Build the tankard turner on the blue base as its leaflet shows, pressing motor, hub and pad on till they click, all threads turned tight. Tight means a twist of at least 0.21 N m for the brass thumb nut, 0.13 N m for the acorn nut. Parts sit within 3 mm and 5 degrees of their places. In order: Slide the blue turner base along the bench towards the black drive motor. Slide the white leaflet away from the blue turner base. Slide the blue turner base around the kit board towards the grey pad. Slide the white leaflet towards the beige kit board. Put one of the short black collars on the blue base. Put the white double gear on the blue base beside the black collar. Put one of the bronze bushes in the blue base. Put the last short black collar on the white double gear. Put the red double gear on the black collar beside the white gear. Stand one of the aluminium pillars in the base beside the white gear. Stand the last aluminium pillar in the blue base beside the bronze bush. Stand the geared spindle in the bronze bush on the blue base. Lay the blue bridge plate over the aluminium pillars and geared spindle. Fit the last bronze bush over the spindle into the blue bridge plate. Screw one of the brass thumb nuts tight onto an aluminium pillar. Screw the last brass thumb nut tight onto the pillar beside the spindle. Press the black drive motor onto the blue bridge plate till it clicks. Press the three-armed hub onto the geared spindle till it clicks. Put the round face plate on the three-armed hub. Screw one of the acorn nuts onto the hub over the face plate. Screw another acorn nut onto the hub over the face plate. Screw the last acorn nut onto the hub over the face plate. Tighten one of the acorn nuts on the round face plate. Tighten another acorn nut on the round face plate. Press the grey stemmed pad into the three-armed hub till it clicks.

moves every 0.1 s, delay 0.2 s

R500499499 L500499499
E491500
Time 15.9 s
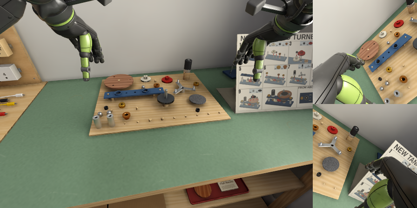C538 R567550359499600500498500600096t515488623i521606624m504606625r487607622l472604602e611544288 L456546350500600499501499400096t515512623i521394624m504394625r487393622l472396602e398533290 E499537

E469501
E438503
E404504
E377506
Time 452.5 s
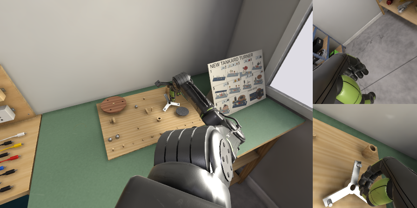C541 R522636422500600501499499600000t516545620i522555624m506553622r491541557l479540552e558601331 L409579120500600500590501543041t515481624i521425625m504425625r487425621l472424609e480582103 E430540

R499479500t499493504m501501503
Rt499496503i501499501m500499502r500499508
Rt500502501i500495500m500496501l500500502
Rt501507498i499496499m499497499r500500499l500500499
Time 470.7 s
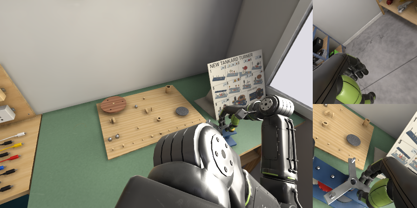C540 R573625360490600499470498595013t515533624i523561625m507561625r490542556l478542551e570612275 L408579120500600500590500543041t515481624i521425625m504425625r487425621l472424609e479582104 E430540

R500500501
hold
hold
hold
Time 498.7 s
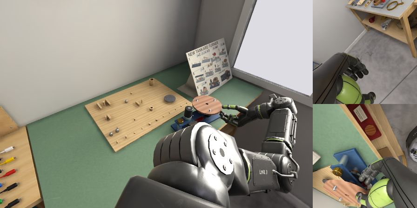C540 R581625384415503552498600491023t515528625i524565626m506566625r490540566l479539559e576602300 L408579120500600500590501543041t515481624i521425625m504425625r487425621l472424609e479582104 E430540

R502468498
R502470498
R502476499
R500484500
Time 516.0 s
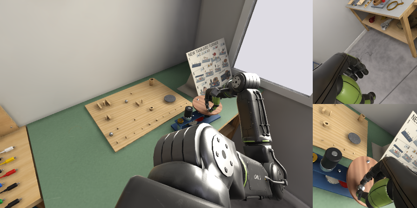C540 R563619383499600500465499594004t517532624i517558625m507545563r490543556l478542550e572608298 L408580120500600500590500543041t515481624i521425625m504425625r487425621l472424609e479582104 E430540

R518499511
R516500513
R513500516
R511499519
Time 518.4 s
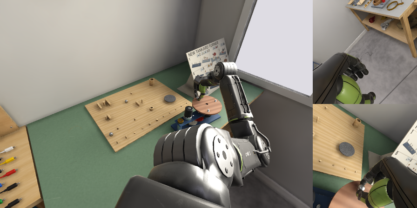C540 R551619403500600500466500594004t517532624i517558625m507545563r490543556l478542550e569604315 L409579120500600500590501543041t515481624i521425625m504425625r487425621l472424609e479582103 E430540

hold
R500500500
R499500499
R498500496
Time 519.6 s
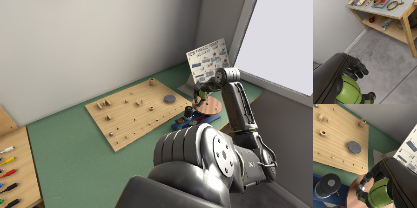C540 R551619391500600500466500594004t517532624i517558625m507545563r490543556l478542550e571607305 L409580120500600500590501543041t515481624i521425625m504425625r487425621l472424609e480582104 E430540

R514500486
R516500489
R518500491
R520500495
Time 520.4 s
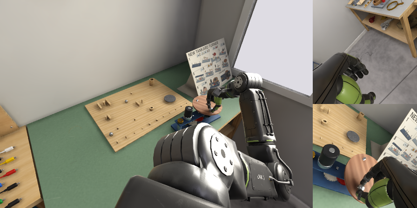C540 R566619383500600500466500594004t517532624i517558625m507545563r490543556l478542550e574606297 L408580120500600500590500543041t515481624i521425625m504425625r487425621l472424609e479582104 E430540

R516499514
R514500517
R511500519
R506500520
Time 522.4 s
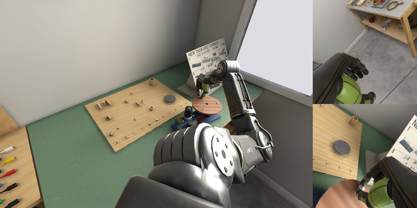C540 R554619406500600500466500594004t516533624i517558625m507545563r490543556l478542550e570601317 L409579120500600500590501543041t515481624i521425625m504425625r487425621l472424609e479582103 E430540

R493500491
R496500495
hold
hold
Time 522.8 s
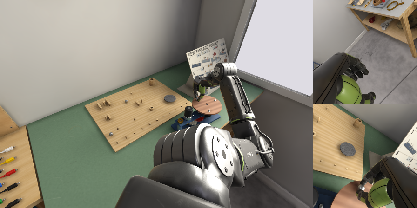C540 R551619402500600500466500594004t517533624i517558625m507545563r490543556l478542550e570603314 L409580120500600500590501543041t515481624i521425625m504425625r487425621l472424609e480582104 E430540

R498500496
R496500492
R495500487
R495501484
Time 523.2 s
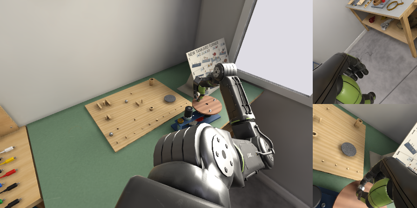C541 R550619401500600500466500594004t517533624i517558625m507545563r490543556l478542550e570603313 L409579120500600500590501543041t515481624i521425625m504425625r487425621l472424609e479582103 E430540

R498500481
R501500479
R504501479
R508501481
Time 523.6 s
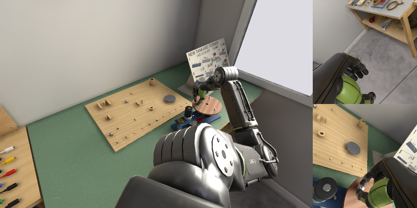C540 R550619393500600500466500594004t517533624i517558625m507545563r490543556l478542550e572606306 L409580120500600500590501543041t515481624i521425625m504425625r487425621l472424609e480582103 E430540

R512500483
R514500485
R517500489
R518500492e501501491
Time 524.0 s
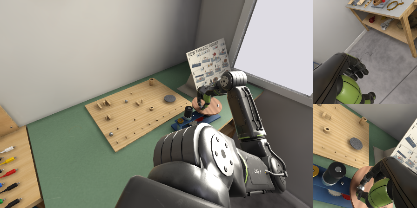C540 R555619385500600501466499594004t517533624i517558625m507545563r490543556l478542550e573607299 L409580120500600500590500543041t515481624i521425625m504425625r487425621l472424609e479582104 E430540

R520500495
R520500499t501516495
R521500503
R520500507
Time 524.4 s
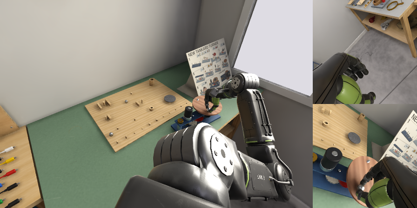C540 R563620383500600500466500594004t517533624i517558625m507545563r490543556l478542550e574607296 L408580120500600500590500543041t515481624i521425625m504425625r487425621l472424609e480582104 E430540

R518500511
R516501514
R514501517
R511500519
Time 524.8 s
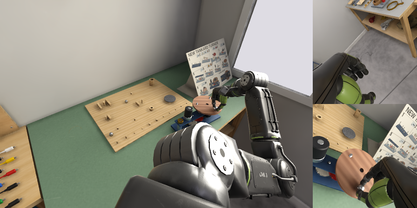C540 R572620387500600500466500594004t516532624i517558625m507545563r490543556l478542550e576604299 L408580120500600500590500543041t515481624i521425625m504425625r487425621l472424609e479582104 E430540

R507500521
R503501523
R499501523
R496501522
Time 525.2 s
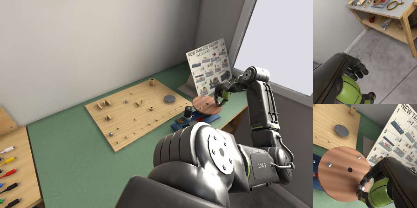C540 R575620395500600500466500594004t516532624i517558625m507545563r490543556l478542550e576600307 L408580120500600500590500543041t515481624i521425625m504425625r487425621l472424609e479582104 E430540

R492501521
R488501519
R485501517
R482500515
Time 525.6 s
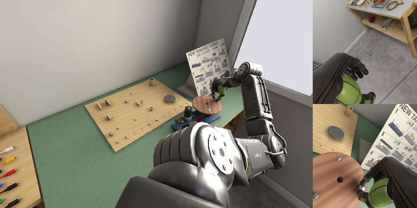C540 R573620404500600500466500594004t515532624i517558625m507545563r490543556l478542550e574597314 L408580120500600500590500543041t515481624i521425625m504425625r487425621l472424609e479582104 E430540

R479501511
R478501508t505516494i501485494
R477501504
R476501500
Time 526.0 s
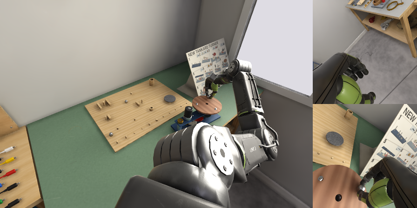C540 R565620409500600500466500594004t514533624i517558625m507545563r490543556l478542550e572597318 L408580120500600500590500543041t515481624i521425625m504425625r487425621l472424609e479582103 E430540

R477501495
R479501492
R481501489
R484501487
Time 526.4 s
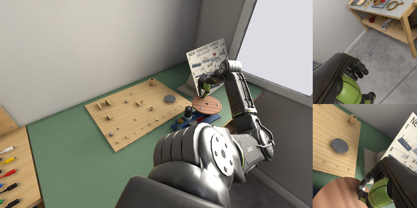C540 R556620408500600500466500594003t516533623i516558625m507545563r490543556l478542550e571600317 L408580120500600500590501543041t515481624i521425625m504425625r487425621l472424609e480582103 E430540

R489501488
R493501490
R496501494
Rt502515495
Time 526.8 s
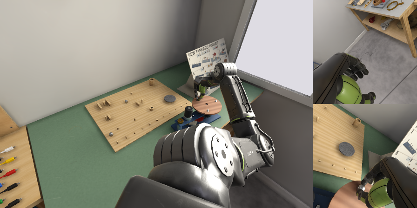C540 R551620403500600501466499594003t517533623i516558625m507545563r490543556l478542550e571602314 L409580120500600500590501543041t515481624i521425625m504425625r487425621l472424609e480582104 E430540

hold
hold
R498501495
R496501491
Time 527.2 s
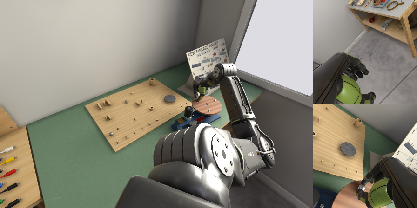C540 R551620403500600500466500594003t517533623i516558625m507545563r490543556l478542550e571602314 L409580120500600500590501543041t515481624i521425625m504425625r487425621l472424609e480582104 E430540

R495501487
R495501483
R498501479t501515495i503484494
R501501478
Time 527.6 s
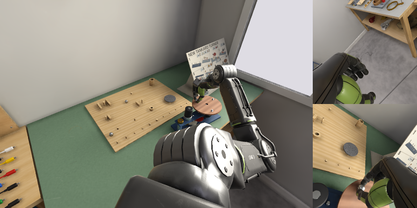C540 R549620398500600501466499594003t517533623i516558625m507545563r490543556l478542550e571604310 L409580120500600500590500543041t515481624i521425625m504425625r487425621l472424609e480582103 E430540

R505501478
R509501480
R512501482
R515501484
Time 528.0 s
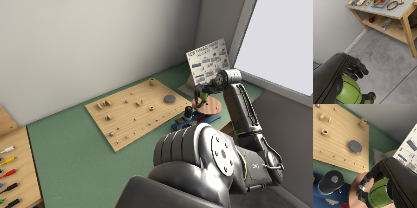C540 R551620389500600501466499594003t516533623i516558625m507545563r490543556l478542550e573606302 L409580120500600500590500543041t515481624i521425625m504425625r487425621l472424609e480582104 E430540

R518501488
R520501491
R521501495
R521501499
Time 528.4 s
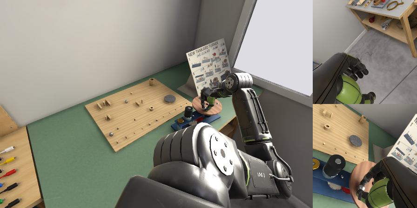C540 R559620384500600501466499594003t516533623i516558625m507545563r490543556l478542550e575606296 L409580120500600500590500543041t515481624i521425625m504425625r487425621l472424609e480582104 E430540

R521501503
R520501507
R519501511
R517501514
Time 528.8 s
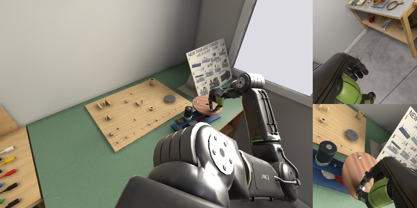C540 R568620384500600500466500594004t516533623i516558625m507545563r490543556l478542550e576604296 L408580120500600500590500543041t515481624i521425625m504425625r487425621l472424609e479582104 E430540

R514501517
R511501519500500500500
R507501521
R504501522
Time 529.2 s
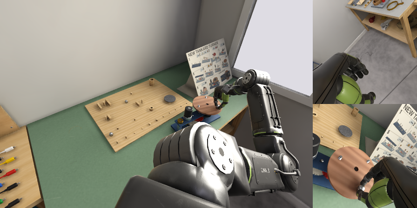C540 R574620391499600500466500594004t516533623i516558625m507545563r490543556l478542550e577601302 L408580120500600500590500543041t515481624i521425625m504425625r487425621l472424609e479582104 E430540

R500501523
R496501523
R492501521
R488501520
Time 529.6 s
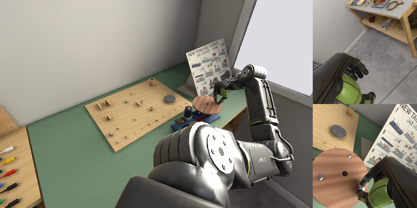C540 R575620400499600500466500594004t516533623i516558625m507545563r490543556l478542550e576598310 L408580120500600500590500543041t515481624i521425625m504425625r487425621l472424609e479582104 E430540

R485501518
R482500515
R480501511500499500500
R477501508
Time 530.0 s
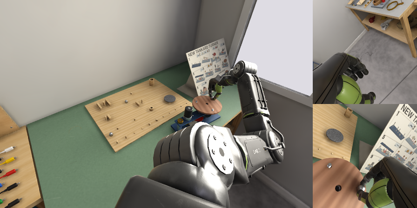C540 R569620407500600500466500594003t515533623i516558625m507545563r490543556l478542550e574596316 L408580120500600500590500543041t515481624i521425625m504425625r487425621l472424609e479582104 E430540

R477501504
R477501500500499500500
R477501496
R478501492500499500500
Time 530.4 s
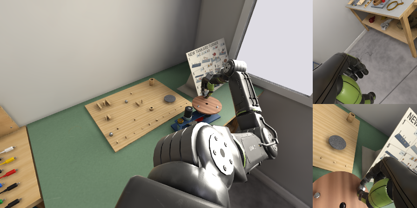C540 R560620409500600500464500593003t515533623i516558625m507545563r490543556l478542550e572597318 L408580120500600500590501543041t515481624i521425625m504425625r487425621l472424609e479582103 E430540

R481501489
R484501487500499500500
R489501488
R493501490
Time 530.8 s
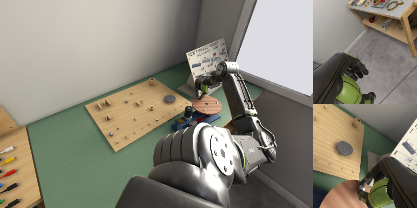C540 R553620405500600501463499593003t514533623i517558625m507545563r490543556l478542550e572600315 L409580120500600500590501543041t515481624i521425625m504425625r487425621l472424609e480582103 E430540

R496501494
R498501497499500500500t505515495
hold
hold
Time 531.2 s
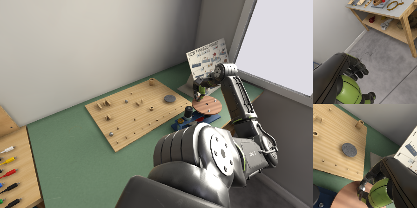C540 R551620403500600501463499593003t514533623i517558625m507545563r490543556l478542550e572601313 L409580120500600500590501543041t515481624i521425625m504425625r487425621l472424609e480582103 E430540

R500501499500506500500t505519494i503481492l500500501
R500501499500512500500t506529487i505471485m500500501r500500501
R500501499499514500500t507532485i506468482
R499501500499514500500t506533485i505466482
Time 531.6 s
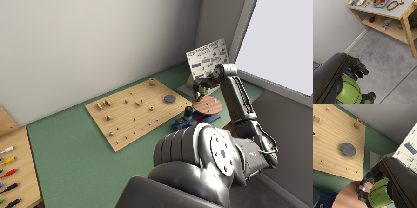C540 R551620403500600501470499595003t515534623i518558625m507545563r490543556l478542551e572602313 L409580120500600500590501543041t515481624i521425625m504425625r487425621l472424609e480582103 E430540

R499501500500514500500t507532485i506467482r500500499
R500502499500514500500m500500499
R500502499500509500500
hold
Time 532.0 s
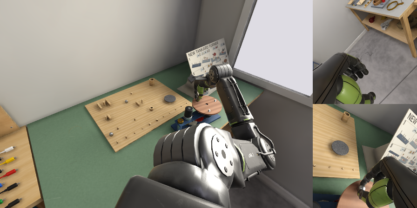C540 R551620403499600501490499600002t514534623i516557625m507545563r490543556l478542551e571603313 L409580120500600500590500543041t515481624i521425625m504425625r487425621l472424609e480582104 E430540

hold
R500502499499506499500
R500502499499512499500
R500502499500515500500
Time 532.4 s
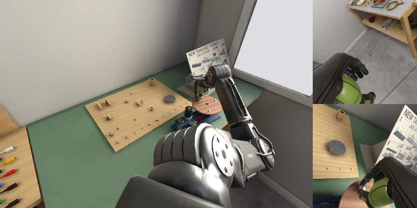C540 R551620403500600501496499600002t514535623i516558625m507545562r490543556l478542551e570604313 L409580120500600500590500543041t515481624i521425625m504425625r487425621l472424609e480582104 E430540

R503504499499514500500t500524488
R504504498499509500500t497521489i506471483
hold
Rt493494505i499506502m500499512r500497510l501497508
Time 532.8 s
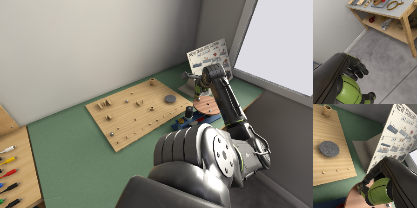C541 R551619403499600502513499599000t522546620i517552624m507545562r490543556l478542551e569605314 L409580120500600500590500543041t515481624i521425625m504425625r487425621l472424609e480582103 E430540

hold
Rt494497503
R500500501500500500500t496502499i500496499
Rt499506498i501492498m500500499r500501499l501500499
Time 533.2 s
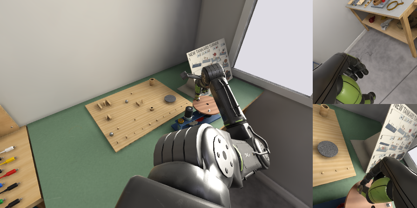C540 R551619403499600502513498599000t517541624i516557625m507544574r490540565l478539559e569605314 L409580120500600500590500543041t515481624i521425625m504425625r487425621l472424609e480582104 E430540

Rm500500498
Rm500500497r500501498
Rt499505498i501493497l500500499
R499499500500500500500t499506498i501492497m500500498r500500498l500501499
Rt499507497i501491496l500501498
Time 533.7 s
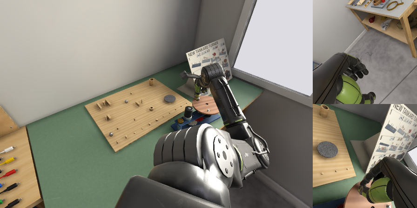C540 R550619403499600502513498599000t517543623i516555625m507544571r490541564l479539558e569605314 L409580120500600500590500543041t515481624i521425625m504425625r487425621l472424609e480582103 E430540

Rt500508497i502490496m500500498
Rt500509496i502489496r500500499
R499499500t500510496i502488496
Rt500511496i502487495m500500499r500501499l500500499
Rt500511495i502486494
Rt500512495i502486494m500500499r500500499
Rt501512494i503485494r500500499
Rt500507496i502491496
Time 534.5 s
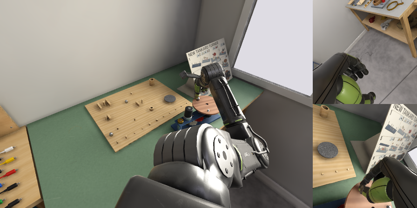C540 R550619403499600502513498599000t516544623i518554625m507544568r490541561l478540555e568605314 L409580120500600500590500543041t515481624i521425625m504425625r487425621l472424609e480582103 E430540

Rt499493500i500504500m500500502r500500502l500500502
Rt498482501i497514501m499500506r500501503l500500503
Rt499481502i498516502r500501503
Ri498513501m500500502r500500502
Rt500494500m500500501l500500501
Rt500499500r500499501
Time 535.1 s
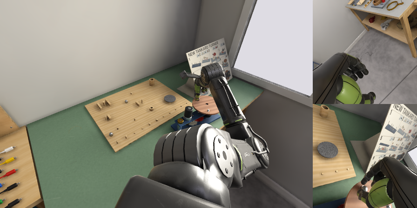C540 R550619403499600502513498599013t515528624i516567626m506544574r490542564l478540558e568605314 L409580120500600500590501543041t515481624i521425625m504425625r487425621l472424609e480582103 E430540

Rr500499501
R499495500l501499501
R500489499r500499501
R500485499
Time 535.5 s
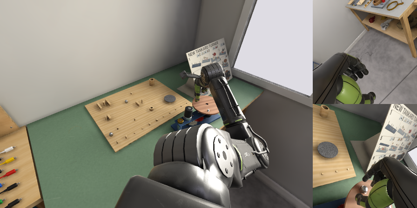C540 R550619403499600502513498599017t515525624i515570626m506544574r490541565l478540559e568605315 L409580120500600500590501543041t515481624i521425625m504425625r487425621l472424609e480582103 E430540

R499485500t500501500
R499490500
hold
hold
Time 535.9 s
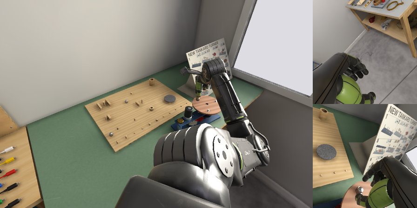C540 R550613403499600502513498599017t515525624i515570626m506544574r490540566l479539559e569603316 L409580120500600500590501543041t515481624i521425625m504425625r487425621l472424609e480582103 E430540

R499502500499497499500
R501504501499493499500
R502503501499487499500
R503501501499483499500
